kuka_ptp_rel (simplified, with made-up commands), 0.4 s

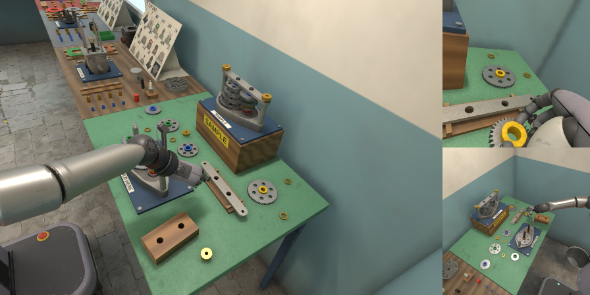R joints 128 65 37 101 59 45 -70, 582 -322 95, 34 31 -89, 64 -77 -2, 13, tips 14 21 91, 14 56 92, 5 38 52, -9 37 47. Torso joints 660. Base. Camera 343 -725 636, 46 59 -67, 83 -54 10

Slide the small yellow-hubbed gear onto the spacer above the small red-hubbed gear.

PTP_REL {A1 9.29, A2 -1.96, A3 2.22, A4 5.26, A5 5.80, A6 14.04, A7 3.39}
GRIP(0.0)
